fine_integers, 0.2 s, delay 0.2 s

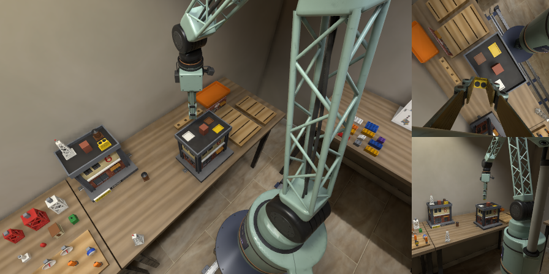R 389 -430 271, 2 -1 -100, -9 100 -1, 37. Base. Camera 308 202 930, 2 -60 -80, -100 -4 1
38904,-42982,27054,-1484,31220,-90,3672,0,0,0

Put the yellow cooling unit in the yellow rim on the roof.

33499,-41719,28081,4347,31081,63,2924,3,-5,0
